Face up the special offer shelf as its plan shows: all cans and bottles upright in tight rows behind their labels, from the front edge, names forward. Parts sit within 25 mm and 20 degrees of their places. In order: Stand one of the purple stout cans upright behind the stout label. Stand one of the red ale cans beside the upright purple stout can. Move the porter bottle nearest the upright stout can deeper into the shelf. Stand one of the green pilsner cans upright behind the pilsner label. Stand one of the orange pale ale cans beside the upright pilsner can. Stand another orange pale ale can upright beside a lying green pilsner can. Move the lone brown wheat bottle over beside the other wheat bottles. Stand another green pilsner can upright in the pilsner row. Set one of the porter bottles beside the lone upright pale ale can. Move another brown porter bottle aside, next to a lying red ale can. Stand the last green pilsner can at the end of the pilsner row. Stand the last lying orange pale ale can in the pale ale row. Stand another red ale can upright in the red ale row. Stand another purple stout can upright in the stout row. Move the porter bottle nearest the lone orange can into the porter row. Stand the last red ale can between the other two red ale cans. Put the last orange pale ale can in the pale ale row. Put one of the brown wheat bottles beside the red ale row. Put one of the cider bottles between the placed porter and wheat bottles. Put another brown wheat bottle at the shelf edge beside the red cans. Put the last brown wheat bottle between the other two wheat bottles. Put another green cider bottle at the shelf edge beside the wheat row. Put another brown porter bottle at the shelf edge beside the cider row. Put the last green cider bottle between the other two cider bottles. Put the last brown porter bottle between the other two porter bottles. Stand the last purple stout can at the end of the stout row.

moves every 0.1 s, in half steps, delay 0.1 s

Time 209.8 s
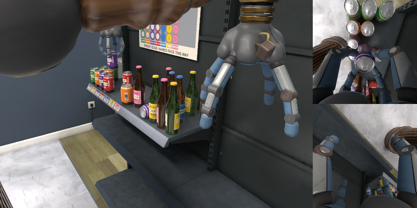C522 R547550367500600500444500583195t500390679i609500679m500609679r391500679e469499300 L432566627500600499512501599059t500540678i541500678m500462678r462500678e330507602

L495536509
L498562499
L498582499502500501500
L498594499e506546496
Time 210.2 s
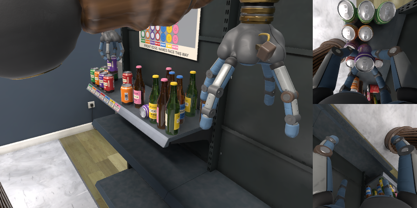C522 R547550367500600500444500583195t500390679i609500679m500609679r391500679e469499300 L431578629500600499514501599059t500540678i541500678m500462678r462500678e329511602

L498592499e508544494
L496576499e506540494
L496554499
L497528497
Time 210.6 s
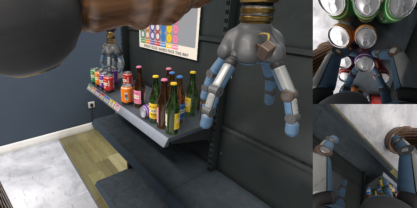C522 R547550367500600500444500583195t500390679i609500679m500609679r391500679e469499300 L431597630500600499514501599059t500540678i541500678m500462678r462500678e330521601

L499508497t500479490i468501484m501533483r531500485
Lt500493497i488500496m500512496r511500496
Lt500501500i501500500m500499500r499500500
Lt500501500
Lt500501500i501500500m500498500r499500500
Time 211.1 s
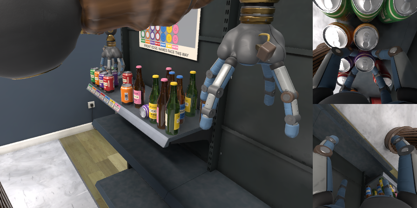C522 R547550367500600500444500583195t500390679i609500679m500609679r391500679e469499300 L431600629500600500514500599063t500542678i542500679m500460679r460500679e330524601

Lt500501500i502500500r499500500
Lt500501499m500499499r499500499
Lt500501499
Lt500501500m500499500
Li502500499
Lt500498500
Lt500498500
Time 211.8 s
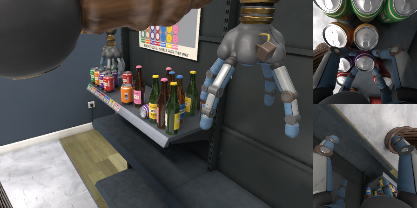C522 R547550367500600500444500583195t500390679i609500679m500609679r391500679e469499300 L431599629500600500514500599067t500545678i544500678m500458679r458500678e330524601

hold
L496496501
L496478499i501500501
L499452497t500499501m500503500r501500501
L501414492t500502501i494500501m500508500r506500501e504452508
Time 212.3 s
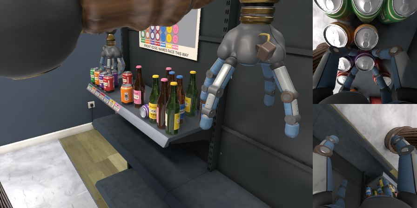C522 R547550367500600500444500583195t500390679i609500679m500609679r391500679e469499300 L431597630500600500514500599066t500543678i545500678m500458679r458500678e330523601

L506382483i489500501m500512500r510500501
L516366467500502500500i488500500m500507500r511500500
L526370448i489500500m500506500r505500500e534436505
Re503496503 L539400429499504502500i494500500r504500500e544444502
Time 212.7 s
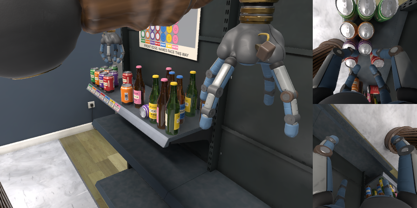C522 R547550367500600500444500583195t500390679i609500679m500609679r391500679e469499300 L433574626501600501515499599058t500545679i537500679m500467679r466500679e330511602

L550434411t500494498i493500497m500508497r508500497e552464501
L559468396497504501500t500481493i478500488m500524488r524500488e564488499
L567488386498504499500t500496500i499500500m501500500r500500501e573494496
L567502379498504499500t500496502m500493503r493500503e583500493
